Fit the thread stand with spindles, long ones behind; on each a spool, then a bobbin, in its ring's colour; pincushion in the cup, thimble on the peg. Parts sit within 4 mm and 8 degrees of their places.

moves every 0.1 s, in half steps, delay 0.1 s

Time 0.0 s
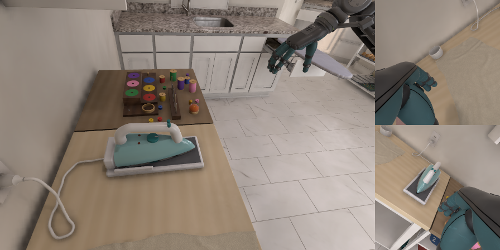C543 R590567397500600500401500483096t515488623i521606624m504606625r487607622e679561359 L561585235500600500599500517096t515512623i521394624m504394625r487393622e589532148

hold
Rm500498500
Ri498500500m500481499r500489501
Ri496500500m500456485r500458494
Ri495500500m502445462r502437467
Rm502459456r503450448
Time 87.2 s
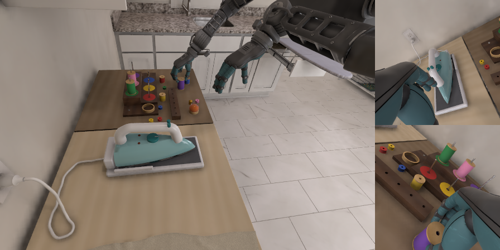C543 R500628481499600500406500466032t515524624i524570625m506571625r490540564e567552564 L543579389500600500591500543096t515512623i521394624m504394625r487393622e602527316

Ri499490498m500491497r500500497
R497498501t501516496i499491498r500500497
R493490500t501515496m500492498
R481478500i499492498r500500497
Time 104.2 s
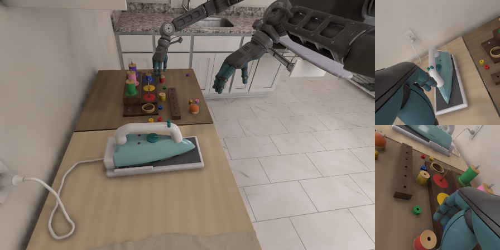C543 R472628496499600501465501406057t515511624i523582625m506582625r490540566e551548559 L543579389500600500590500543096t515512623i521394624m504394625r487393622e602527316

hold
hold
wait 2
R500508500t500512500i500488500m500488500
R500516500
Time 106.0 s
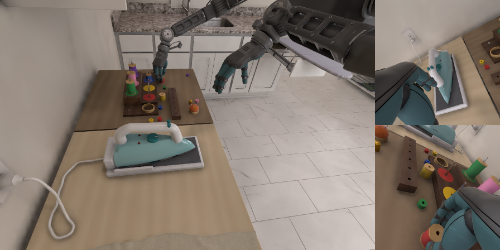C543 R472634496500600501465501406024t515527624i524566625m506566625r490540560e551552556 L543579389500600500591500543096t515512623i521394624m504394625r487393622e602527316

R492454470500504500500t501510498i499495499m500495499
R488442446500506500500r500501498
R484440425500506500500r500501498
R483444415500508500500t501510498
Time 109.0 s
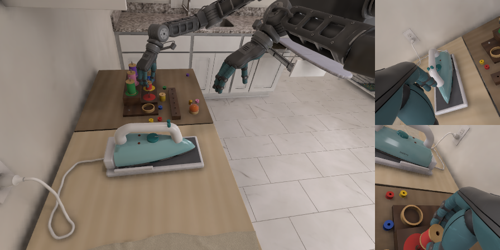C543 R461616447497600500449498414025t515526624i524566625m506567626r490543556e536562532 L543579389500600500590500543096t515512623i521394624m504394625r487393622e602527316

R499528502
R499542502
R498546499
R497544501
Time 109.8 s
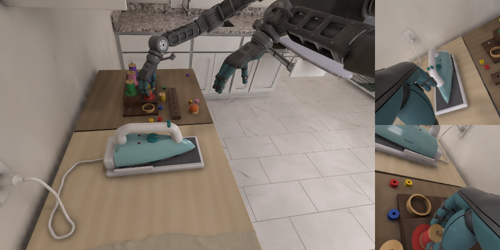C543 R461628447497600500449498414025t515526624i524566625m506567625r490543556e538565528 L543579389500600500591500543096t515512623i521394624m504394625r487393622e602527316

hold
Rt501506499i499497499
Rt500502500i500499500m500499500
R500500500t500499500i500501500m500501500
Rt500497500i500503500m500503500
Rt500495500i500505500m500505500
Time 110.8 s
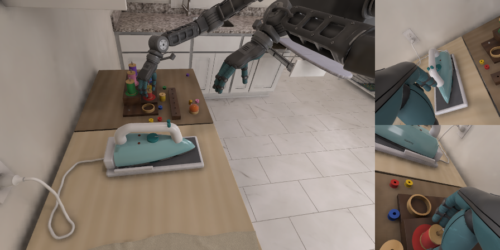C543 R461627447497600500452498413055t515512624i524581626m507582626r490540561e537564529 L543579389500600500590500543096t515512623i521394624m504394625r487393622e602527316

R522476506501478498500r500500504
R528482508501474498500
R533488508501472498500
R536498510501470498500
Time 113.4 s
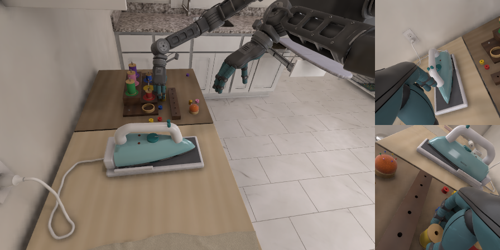C543 R476635451500600501499501400025t515526624i524566625m507565625r490540564e539565531 L543579389500600500591500543096t515512623i521394624m504394625r487393622e602527316

Ri499493498r500500497
R502498501t502513497m499494498
R502486501r500500497
R499470502
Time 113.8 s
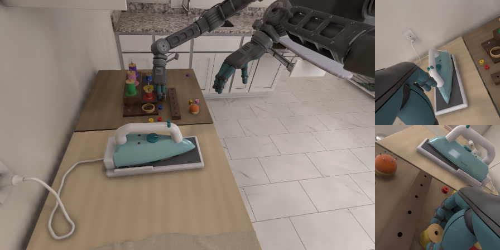C543 R477635452500600501499501400024t515526624i524566625m506564625r490540561e539565532 L543579389500600500591500543096t515512623i521394624m504394625r487393622e602527316

R495452501500502500500m500495498r500501497
R493442503500504500500
R485446514500514500500
R471452525500524500500t501512497r500501499
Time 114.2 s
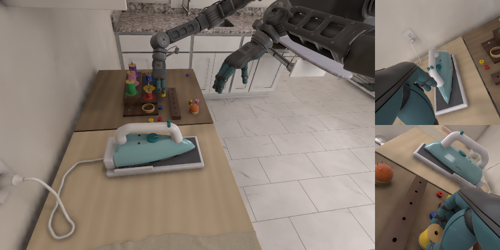C543 R476625452499600501497501400024t515526624i524566625m506564625r490541558e538561536 L543579389500600500591500543096t515512623i521394624m504394625r487393622e602527316

R459458534500532500500
R454460538500536500500e497472528
R452464541500538500500r500501499
R451464543500536500500
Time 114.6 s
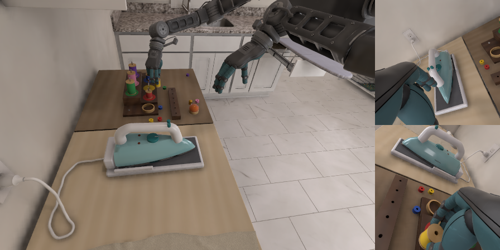C543 R467616459499600501473501404024t515526624i524566625m506564625r490542557e538556541 L543579389500600500590500543096t515512623i521394624m504394625r487393622e602527316

R454470538500534500500
R460480532500530500500
R472498523500520500500
R487512511500510500500
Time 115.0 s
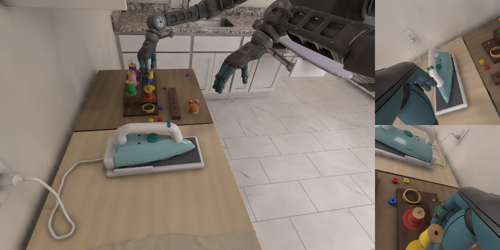C543 R458610467500600501451501413024t515526624i524566625m506564625r490543556e538553544 L543579389500600500590500543096t515512623i521394624m504394625r487393622e602527316

R496516502
R500514500
hold
hold
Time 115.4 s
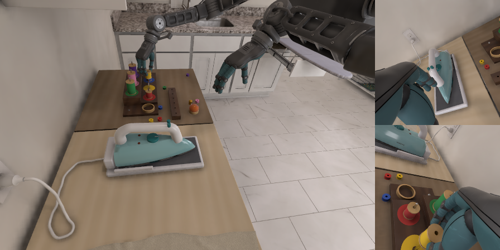C543 R457613468500600501449501414024t515526624i524566625m506564625r490543556e538554543 L543579389500600500590500543096t515512623i521394624m504394625r487393622e602527316

hold
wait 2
R499502502498500499500
R496504502
R496506502499500497500
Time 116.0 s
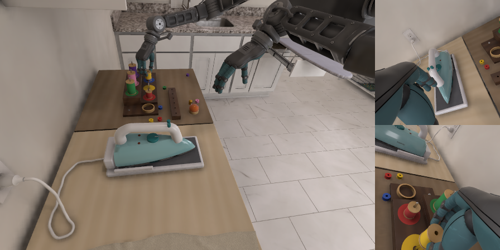C543 R457614468500600500449500414024t515526624i524566625m506564625r490543556e538555543 L543579389500600500591500543096t515512623i521394624m504394625r487393622e602527316

R497506501m500496499r500501500
R500508500
R501512498
hold
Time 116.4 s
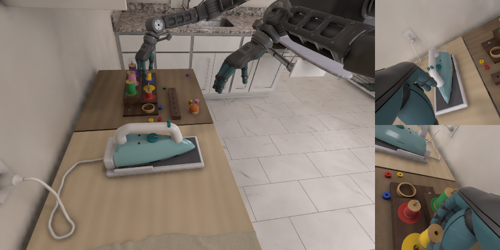C543 R457615468501600500449501414024t515526624i524566625m506565625r490543556e538555542 L543579389500600500591500543096t515512623i521394624m504394625r487393622e602527316

hold
hold
R502514501501500503500
R502528501500500504500
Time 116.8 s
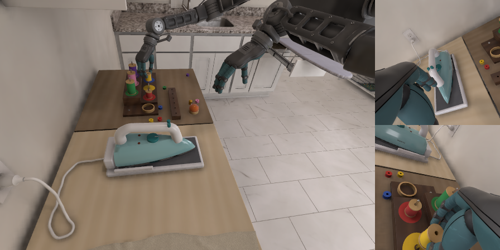C543 R457617468500600500449501414024t515526624i524566625m506565625r490544556e538556542 L543579389500600500591500543096t515512623i521394624m504394625r487393622e602527316

R503542499t501511498
R500548500
R498544499
R500534500m500496499
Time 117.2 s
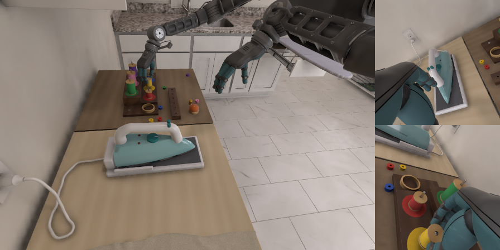C543 R457626468499600500449500414024t515526624i524566625m506565625r490544556e539559539 L543579389500600500590500543096t515512623i521394624m504394625r487393622e602527316

R499518502t501510498i499494499m500497499
R500508500t501509498i499495499
R500502500t501508498
Rm500498499
Rt501506499i499496499
Rt500502500i500499500m500499500
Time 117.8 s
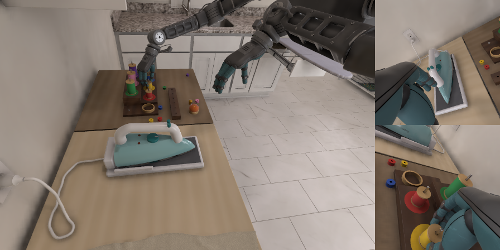C543 R457628468499600500449500414026t514525624i524567626m507565625r490544556e539560539 L543579389500600500591500543096t515512623i521394624m504394625r487393622e602527316

Rt500499500i500501500m500501500
Rt500497500i500503500m500503500
R500500500t500495500i500505500m500505500
Rt500491500i500510500m500511500r500498504
R500496500t501494500i500508500m500509500r500497506
R500484500r500497507
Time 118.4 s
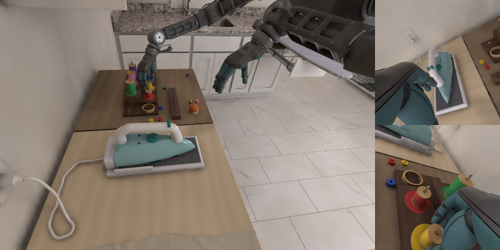C543 R457628468499600500449500414043t515517624i524576626m507575625r490541559e539560539 L543579389500600500590500543096t515512623i521394624m504394625r487393622e602527316

R503470502r500499505
R510448506r500500504
R521434512
R536446522t500501500
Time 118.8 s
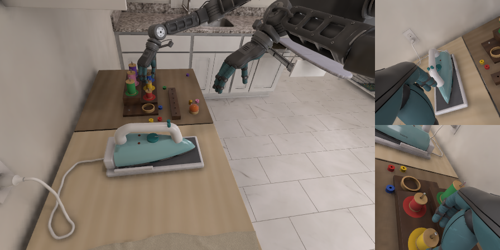C543 R459618469499600500449500414046t515516624i524577625m507577625r490540565e540556544 L543579389500600500591500543096t515512623i521394624m504394625r487393622e602527316

R549474527
R560514532501500498500
R562544533
R553570528
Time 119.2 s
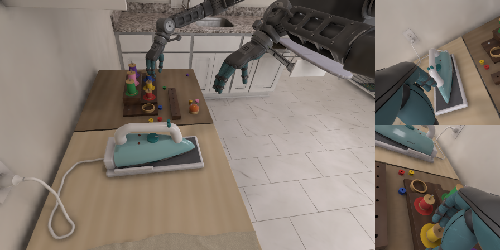C543 R471619476499600501449500414045t515517624i524577625m507577625r490540566e547550554 L543579389500600500591500543096t515512623i521394624m504394625r487393622e602527316

R540578522
R523566512e510512499
R510544506
R502524501
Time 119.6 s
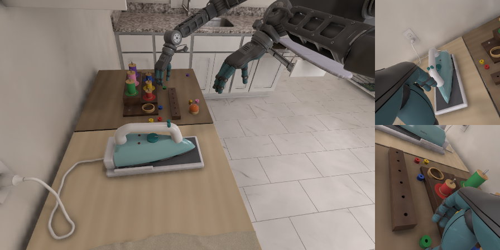C543 R477632479500600501450500414045t515517624i524577625m507577625r490540566e550552555 L543579389500600500590500543096t515512623i521394624m504394625r487393622e602527316

R500516500
hold
hold
R500500500
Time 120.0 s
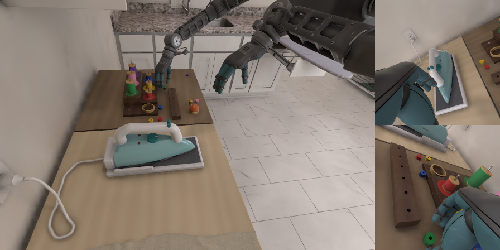C543 R477634479500600501450500414045t515517624i524577625m507577625r490540566e550553555 L543579389500600500590500543096t515512623i521394624m504394625r487393622e602527316

hold
hold
R500504500t500512500i500488500m500488500
R500510500
R500516500t500511500i499487500m500488500
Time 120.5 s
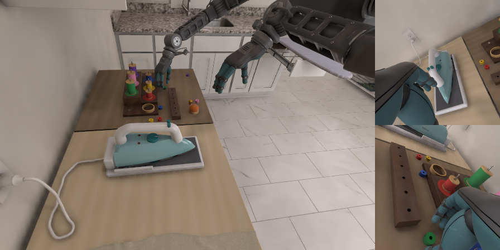C543 R477635479500600501450500414028t515526624i524568626m507568626r490540566e550553554 L543579389500600500591500543096t515512623i521394624m504394625r487393622e602527316

R500520500t500502499i499497499m500498499
R500518500t500506499i499496499m499497499r500500498
R500514500t500499500i500499500m500499500r500500501
R500508500t500503500i500497500m500497500r500500499
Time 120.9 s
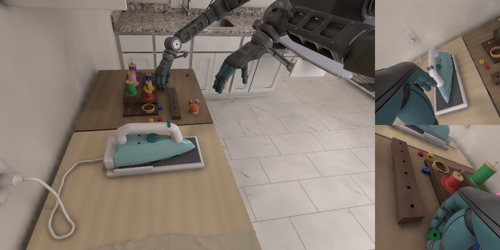C543 R477639479500600501450500414017t515531624i523562625m506563625r490540565e550555553 L543579389500600500590500543096t515512623i521394624m504394625r487393622e602527316

Rt500506498i500495499m500496499r500500498
Rt501510497i499494498m500494498
Rr500500497
Rt501508498i499495499r500500497
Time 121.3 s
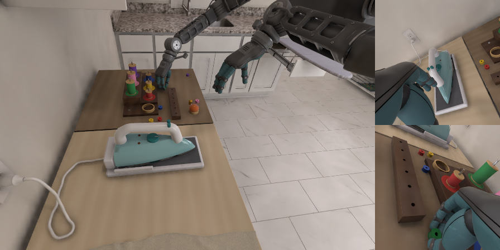C543 R477639479500600501450500414013t515533623i523560625m506561625r490540563e550556553 L543579389500600500591500543096t515512623i521394624m504394625r487393622e602527316

R500498500
R498486499r500500497
R495470497
R484448488r500501497
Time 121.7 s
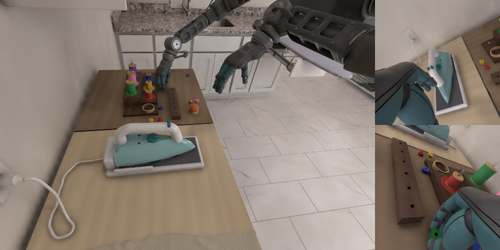C543 R476636478500600501449500414013t515532623i523560625m507561624r490541559e550554553 L543579389500600500591500543096t515512623i521394624m504394625r487393622e602527316

R472430476
R460424462
R452426452t501507498r500501499
R447432445
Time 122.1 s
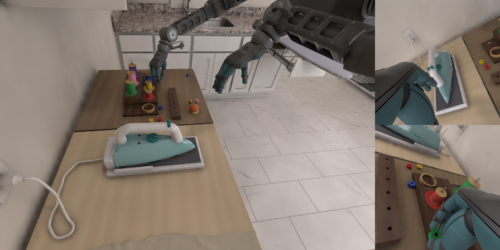C543 R469622471500600501449500414013t515532623i523560625m507561624r490542557e545553550 L543579389500600500590500543096t515512623i521394624m504394625r487393622e602527316

R442436442
R440442441
R437446439
R436452436502500501500
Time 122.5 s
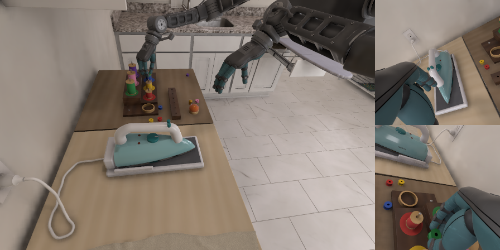C543 R456609459500600501449500414013t515532623i523560625m507561624r490542556e535556537 L543579389500600500590500543096t515512623i521394624m504394625r487393622e602527316

R436454436
R439462438
R447474445500500500500
R465496465
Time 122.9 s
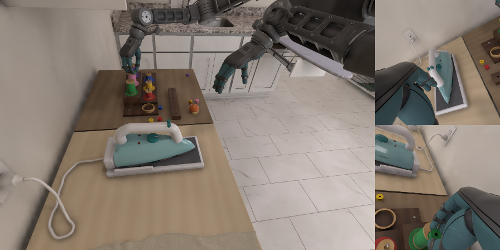C543 R443601446500600501449501414013t515532623i523560625m507561624r490542556e525555520 L543579389500600500590500543096t515512623i521394624m504394625r487393622e602527316

R484512484
R497518498
R500512500
R500506500
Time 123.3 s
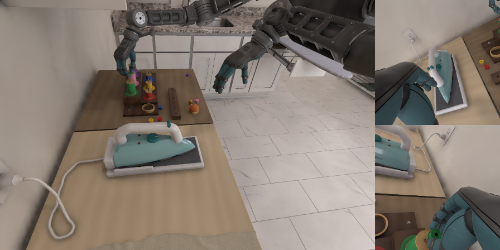C543 R441603444500600501449501414013t515532623i523560625m507561624r490542556e524555517 L543579389500600500591500543096t515512623i521394624m504394625r487393622e602527316

hold
R500502500
hold
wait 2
R500504500496500500500
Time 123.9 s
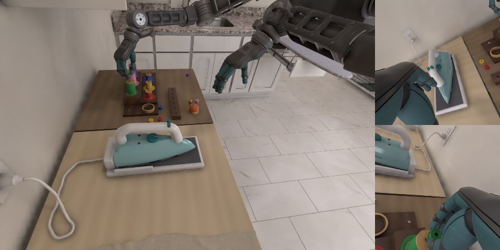C543 R441604444500600501449501414013t515532623i523560625m507561624r490542556e524555517 L543579389500600500590500543096t515512623i521394624m504394625r487393622e602527316

R499506502494500499500
R501506503495500497500
R500504500
R501506498
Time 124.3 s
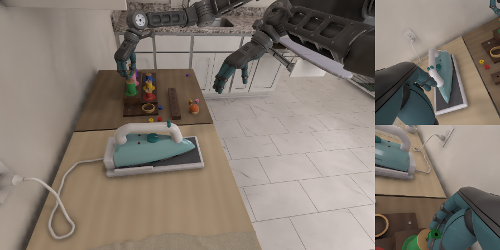C543 R441605444501600498449499414013t515532623i523560625m507561624r490542556e525556517 L543579389500600500590500543096t515512623i521394624m504394625r487393622e602527316

R501508498
Rm499497499r500501499
hold
hold
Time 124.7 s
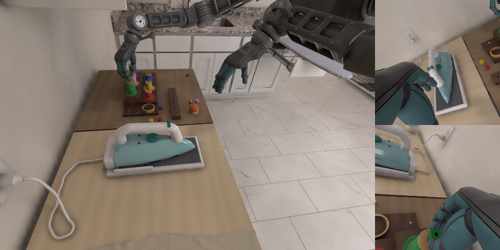C543 R441606444501600498449498414013t515532623i523560625m506561624r490543556e525556516 L543579389500600500590500543096t515512623i521394624m504394625r487393622e602527316

hold
hold
R500504500t502516495i499491497m500493498r500499501
R502508501t503526490i498486494m500488495
R503514502t503529488i497484493m500487494r500500501
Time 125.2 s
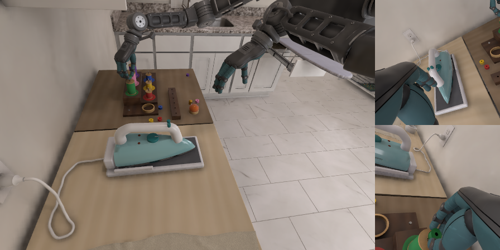C543 R441606444501600498449498414011t515533623i524559625m506560625r490542556e525556516 L543579389500600500591500543096t515512623i521394624m504394625r487393622e602527316

R505518503m500487494r500501500
R505522503t504527489i497486494
R506526501t504526490i498486495
R504528500t504524490i498487495m499488495
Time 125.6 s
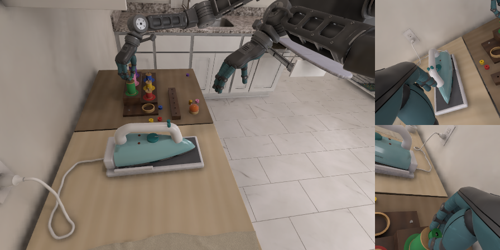C543 R441609444500600497449498414011t514533624i523558625m507560625r490543556e526557516 L543579389500600500591500543096t515512623i521394624m504394625r487393622e602527316

R503526502t504523491i498488496m499489495
R503522502t504521492i498489496
R504520500t502519493m499490496
R503514499t501517494i498491497m500492496r500500499
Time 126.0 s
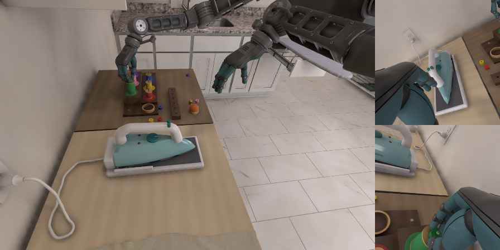C543 R441610444501600498449498414011t516533623i524559625m506560625r490543556e526558516 L542579389500600500591500543096t515512623i521394624m504394625r487393622e602527316

R501506498
Rt501518494
Rt501519493i498490496m499491496
Rt502520493i498489496m499490496
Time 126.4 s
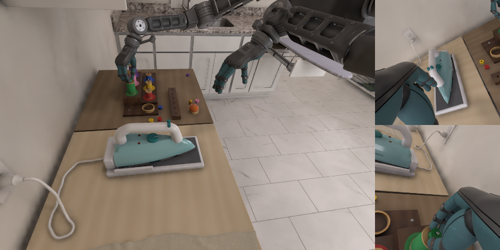C543 R441610444501600498449499414011t516533623i523559625m506560625r490543555e525557515 L543579389500600500590500543096t515512623i521394624m504394625r487393622e602527316

Rt502521493
Rt502517494i499491497m500492497
R502504501t500506498i500497499m500498499
Rt500499500i500501500m500501500
Rt500497500i499503500m500503500
Rt500495500i500505500m500505500
Rt500484501i500515500m500516500r500498504
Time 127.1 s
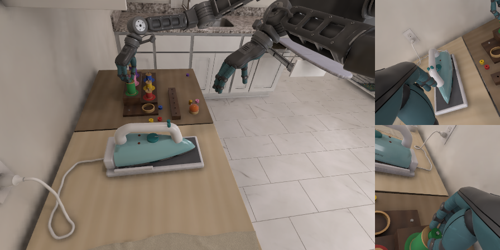C543 R441610444501600498449498414016t515531623i523562625m506562625r490543555e525557515 L543579389500600500590500543096t515512623i521394624m504394625r487393622e602527316

R503502499t500482501i500518500m500517500r500497506
R505494496t500490500i500517499m501516500r500498508
R509486489t500498500i500506500
R519490472i500498500m500499500r500500504
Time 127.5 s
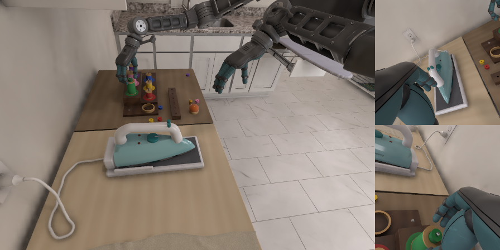C543 R442609444501600498449499414050t515516624i524581625m506580625r490541563e526557516 L543579389500600500590500543096t515512623i521394624m504394625r487393622e602527316

R534504455502500501500m500496501
R549524438i500497500m500495501r500500502
R553538431502500501500
R554546430m500499500
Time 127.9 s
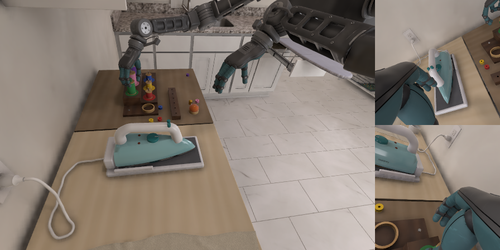C543 R449612433500600499449499414045t515517624i524577625m506577625r490541566e528561513 L543579389500600500590500543096t515512623i521394624m504394625r487393622e602527316

R555550433502500501500
R551554435
R550558437e512522465
R545556441502500501500
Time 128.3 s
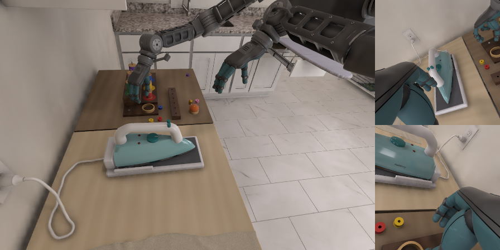C543 R460623419500600500449500414045t515517624i524577625m506577625r490541566e531566506 L543579389500600500590500543096t515512623i521394624m504394625r487393622e602527316

R541552448
R530542462
R518528478
R508516491
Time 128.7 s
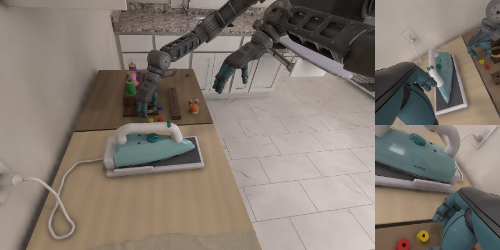C543 R468633409499600501449500414045t515517624i524577625m506577625r490541566e533570500 L543579389500600500590500543096t515512623i521394624m504394625r487393622e602527316

R505510496
R502506497
hold
hold
